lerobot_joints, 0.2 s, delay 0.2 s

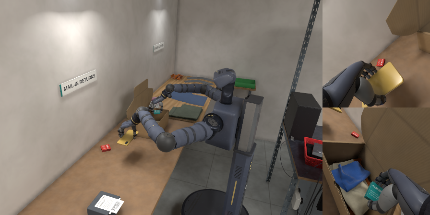R joints 89 37 -84 90 80 -59 16, 620 -90 931, 1 1 -100, 77 64 1, 45, tips 15 13 124, 20 73 126, 4 73 125, -12 72 121, -28 69 109. L joints 116 75 -109 112 70 -67 49, 536 371 961, 2 0 -100, -99 -13 -2, 69, tips 16 -6 125, 21 -90 126, 4 -90 126, -13 -85 122, -26 -84 111. Torso joints 594. Base. Camera -299 1369 1742, 47 -78 -41, -85 -52 3
{"right_j1.pos": 89.4, "right_j2.pos": 36.6, "right_j3.pos": -84.0, "right_j4.pos": 90.0, "right_j5.pos": 79.8, "right_j6.pos": -59.0, "right_j7.pos": 15.6, "right_grip.pos": 47, "right_thumb_x.pos": 15.0, "right_thumb_y.pos": 12.5, "right_thumb_z.pos": 124.2, "right_index_x.pos": 20.4, "right_index_y.pos": 72.6, "right_index_z.pos": 126.0, "right_middle_x.pos": 3.9, "right_middle_y.pos": 72.6, "right_middle_z.pos": 125.2, "right_ring_x.pos": -11.8, "right_ring_y.pos": 72.4, "right_ring_z.pos": 121.3, "right_little_x.pos": -27.9, "right_little_y.pos": 68.8, "right_little_z.pos": 109.3, "left_j1.pos": 115.8, "left_j2.pos": 75.0, "left_j3.pos": -108.8, "left_j4.pos": 112.4, "left_j5.pos": 70.4, "left_j6.pos": -66.8, "left_j7.pos": 49.2, "left_grip.pos": 72, "left_thumb_x.pos": 15.6, "left_thumb_y.pos": -5.9, "left_thumb_z.pos": 124.5, "left_index_x.pos": 20.9, "left_index_y.pos": -90.2, "left_index_z.pos": 125.5, "left_middle_x.pos": 3.7, "left_middle_y.pos": -90.2, "left_middle_z.pos": 125.7, "left_ring_x.pos": -12.9, "left_ring_y.pos": -84.8, "left_ring_z.pos": 121.9, "left_little_x.pos": -26.3, "left_little_y.pos": -83.5, "left_little_z.pos": 110.7, "t1.pos": 594.4, "forward.pos": 0.0, "left.pos": 0.0, "turn_left.pos": 0.0}

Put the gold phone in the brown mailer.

{"right_j1.pos": 85.2, "right_j2.pos": 36.7, "right_j3.pos": -85.4, "right_j4.pos": 90.4, "right_j5.pos": 75.1, "right_j6.pos": -55.0, "right_j7.pos": 17.7, "right_grip.pos": 31, "right_thumb_x.pos": 15.4, "right_thumb_y.pos": 25.7, "right_thumb_z.pos": 123.0, "right_index_x.pos": 21.0, "right_index_y.pos": 65.2, "right_index_z.pos": 124.4, "right_middle_x.pos": 4.1, "right_middle_y.pos": 68.8, "right_middle_z.pos": 124.1, "right_ring_x.pos": -11.5, "right_ring_y.pos": 70.6, "right_ring_z.pos": 120.7, "right_little_x.pos": -27.8, "right_little_y.pos": 69.0, "right_little_z.pos": 109.3, "left_j1.pos": 117.5, "left_j2.pos": 69.6, "left_j3.pos": -110.4, "left_j4.pos": 113.5, "left_j5.pos": 70.1, "left_j6.pos": -67.9, "left_j7.pos": 55.7, "left_grip.pos": 57, "left_thumb_x.pos": 16.6, "left_thumb_y.pos": -32.9, "left_thumb_z.pos": 121.5, "left_index_x.pos": 20.2, "left_index_y.pos": -74.6, "left_index_z.pos": 125.4, "left_middle_x.pos": 4.0, "left_middle_y.pos": -80.9, "left_middle_z.pos": 124.7, "left_ring_x.pos": -13.0, "left_ring_y.pos": -83.1, "left_ring_z.pos": 121.8, "left_little_x.pos": -27.8, "left_little_y.pos": -85.8, "left_little_z.pos": 109.7, "t1.pos": 594.3, "forward.pos": 0.1, "left.pos": 0.0, "turn_left.pos": 0.0}
